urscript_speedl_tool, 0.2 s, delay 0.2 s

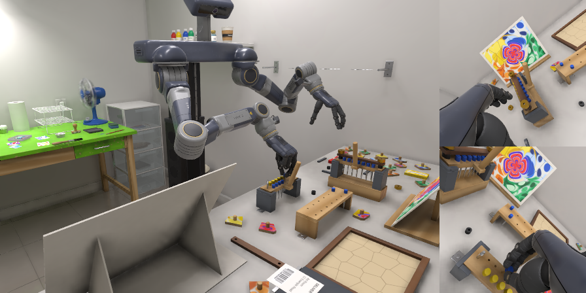R 235 398 968, 0 100 0, 80 0 -60, 3, tips 14 38 124, 24 54 125, 6 57 126, -10 43 56, -22 42 51. L 430 260 1145, 0 100 0, -71 0 70, 96, tips 15 12 123, 21 -106 124, 4 -106 125, -13 -107 122, -28 -104 102. Base. Camera 509, 0 29 96, 100 1 0

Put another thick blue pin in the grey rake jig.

speedl(in_tool([0.002, -0.004, 0.010, 0.00, 0.00, 0.00]), a=5) # right
rq_move(255) # right
set_thumb([0.006, 0.010, -0.006]) # right
set_index([0.000, 0.000, 0.000]) # right
set_middle([-0.005, -0.012, -0.008]) # right
set_ring([0.000, 0.000, 0.000]) # right
set_little([0.000, 0.000, 0.000]) # right
speedl(in_tool([0.000, 0.000, 0.000, 0.00, 0.00, 0.00]), a=5) # left
rq_move(0) # left
set_thumb([0.000, 0.000, 0.000]) # left
set_index([0.000, 0.000, 0.000]) # left
set_middle([0.000, 0.000, 0.000]) # left
set_ring([0.000, 0.000, 0.000]) # left
set_little([0.000, 0.000, 0.000]) # left
set_base([0.000, 0.000, 0.00])
